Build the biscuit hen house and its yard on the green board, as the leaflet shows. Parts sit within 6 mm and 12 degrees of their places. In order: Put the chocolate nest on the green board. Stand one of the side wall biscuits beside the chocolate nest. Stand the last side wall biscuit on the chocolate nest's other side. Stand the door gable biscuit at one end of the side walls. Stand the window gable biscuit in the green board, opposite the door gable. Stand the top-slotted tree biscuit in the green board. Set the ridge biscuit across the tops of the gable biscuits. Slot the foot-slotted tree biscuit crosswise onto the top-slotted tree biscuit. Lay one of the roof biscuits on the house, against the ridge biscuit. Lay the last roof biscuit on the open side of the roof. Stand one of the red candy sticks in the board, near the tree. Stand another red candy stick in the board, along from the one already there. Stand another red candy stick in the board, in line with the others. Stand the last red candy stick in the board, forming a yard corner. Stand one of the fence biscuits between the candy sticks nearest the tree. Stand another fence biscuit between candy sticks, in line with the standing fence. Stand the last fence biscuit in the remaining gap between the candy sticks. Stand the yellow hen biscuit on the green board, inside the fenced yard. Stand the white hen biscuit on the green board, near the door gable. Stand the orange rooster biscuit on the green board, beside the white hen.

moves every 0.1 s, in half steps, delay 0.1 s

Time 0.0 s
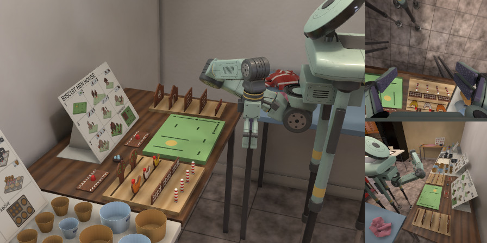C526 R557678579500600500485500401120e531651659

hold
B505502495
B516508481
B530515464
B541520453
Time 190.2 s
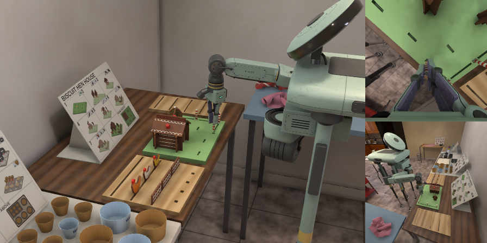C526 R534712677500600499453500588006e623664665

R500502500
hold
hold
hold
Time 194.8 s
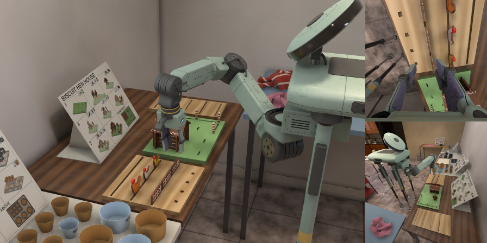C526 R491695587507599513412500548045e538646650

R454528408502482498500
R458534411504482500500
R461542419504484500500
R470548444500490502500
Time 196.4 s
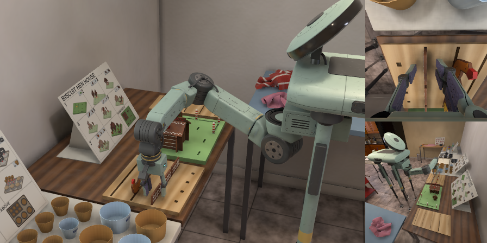C526 R479719561506598516406500533045e515657632

hold
R500500500500498500463
R500500500
hold
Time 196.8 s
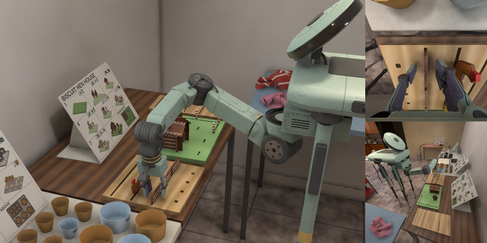C526 R479720561506598516405500533044e515657632

hold
hold
hold
hold
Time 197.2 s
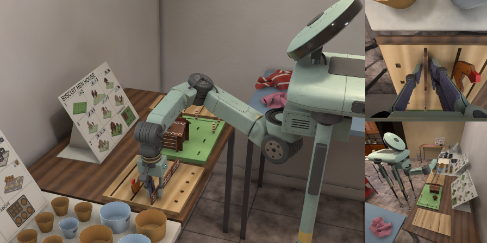C526 R479720561506598516405500533012e515657632

hold
hold
hold
R500478500
R500454502
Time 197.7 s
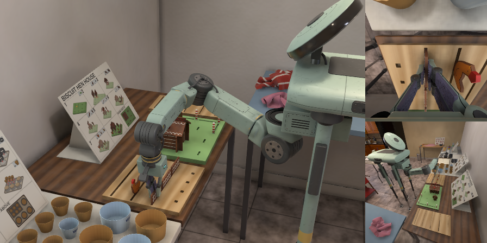C526 R479719561506598516405500532006e515656632

R501426506
R503408512
R505402525
R506402539500502500500
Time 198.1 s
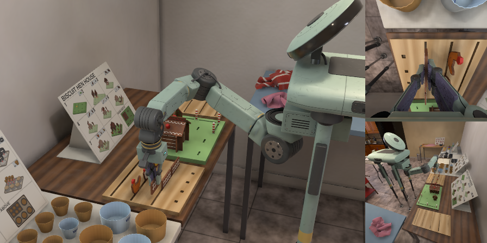C526 R479703563505599516405500532006e519648633

R508416553502508500500
R511432564502516498500
R510452570502524498500
R511462578502532498500
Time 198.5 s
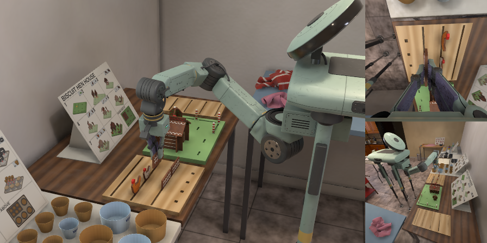C526 R481686575507599516408500540006e529642639

R514474588502536498500
R515482598502534498500
R516488607502532498500
R516492605502532498500
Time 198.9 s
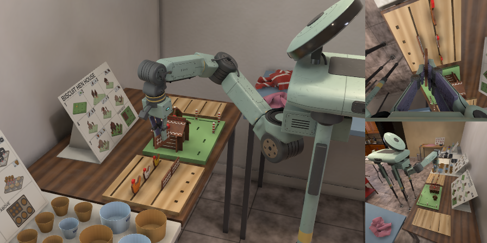C526 R484681592511598515420500560006e538641647

R517494609502532498500
R518496605502530500500
R516498605502530500500
R516498605502530498500
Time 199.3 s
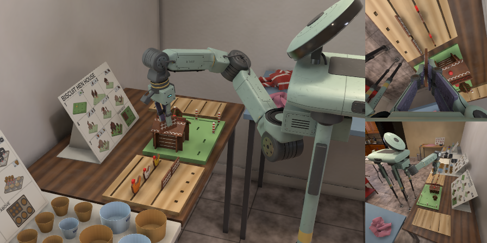C526 R488679618515598512438499579006e554642657

R515500609502530496500
R515502609502530498500
R516504605502530498500
R518506607502530498500e539500511
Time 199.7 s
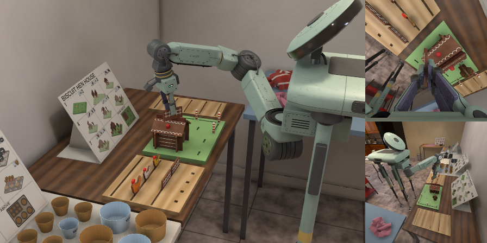C526 R491679641518598509458500591006e564645662

R516508607504530498500e533498508
R516508607504532500500e525502507
R516510605502530500500e519504506
R516512607502530498500e511506505
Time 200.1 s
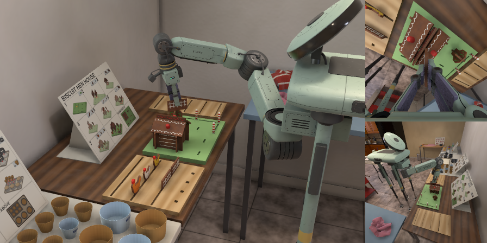C526 R495681664521598505480499598006e570645664

R516514607502530498500e501510506
R516518605502530498500e495512505
R515520598502532498500e490512503
R511524592502534500500
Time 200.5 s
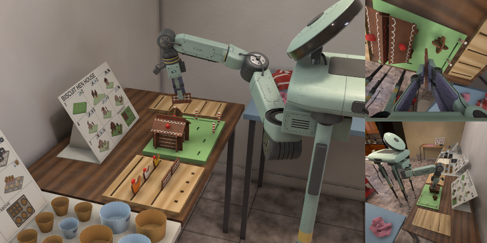C526 R499684687523597500504499600006e569648665

R509530580502534500500
R508536569502534498500
R508554567502522498500
R506572565502508500500
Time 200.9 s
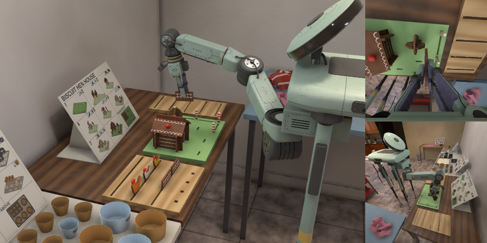C526 R501690702524597495526499597006e565652666

R506586549
R502592532
R500576516
R499556506
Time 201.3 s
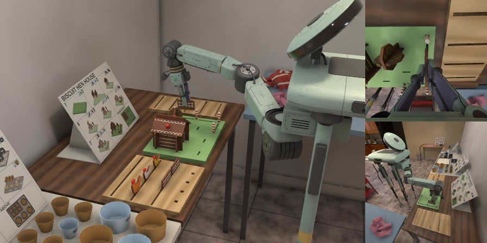C526 R503710714524597494530499595006e565663670

R498528500
R498510500
hold
hold
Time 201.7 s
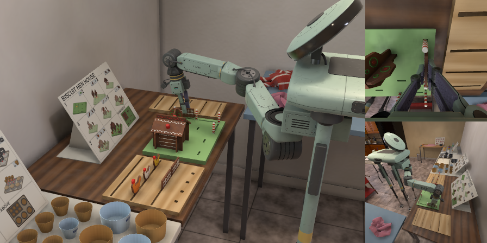C526 R503715715523597495529498596006e565664670

R498500500
R496502500
R496504498
R498504500
R500504500
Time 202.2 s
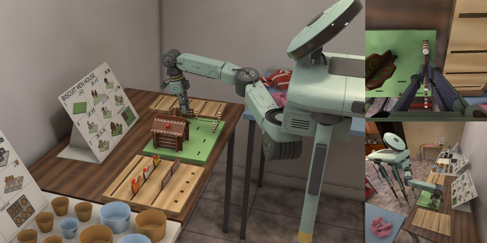C526 R502716714523597495529498596006e565665670

R500506500
R500506500
R498506502
R498506500
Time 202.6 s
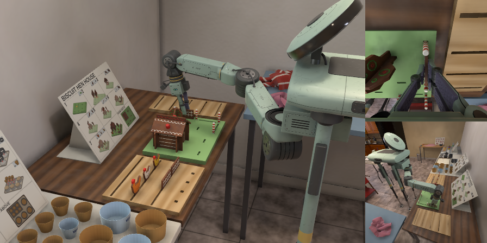C526 R502717714523597495529498596006e565665671

R500508500
R502508500502498504500
R502508500503498506500
R504506498503500508500
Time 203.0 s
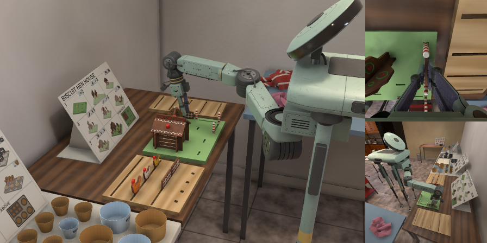C526 R503718714521598496529498596006e567666671

R502506498501500508500
hold
R500502500500500502500
R500502500
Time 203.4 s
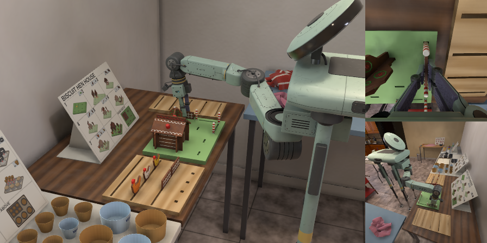C526 R503719714517598497529498596006e571666672

hold
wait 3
R500500500500500500504
hold
hold
